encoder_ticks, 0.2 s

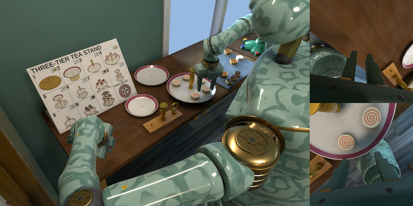R joints 99 66 -101 140 112 -99 153, 334 -246 118, 0 0 -100, -74 -68 0, 51. L joints 98 59 -106 104 114 -60 77, 501 233 85, 14 -39 -91, 31 -85 42, 18. Torso joints 293. Base. Camera 87 555 752, 41 -62 -67, -84 -55 0
3179,2793,893,3640,3324,916,3788,51,3160,2717,838,3236,3340,1366,2921,18,293,0,0,2048

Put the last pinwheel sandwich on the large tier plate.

3187,2799,893,3654,3335,909,3799,51,3160,2717,838,3237,3339,1366,2922,18,293,0,0,2048
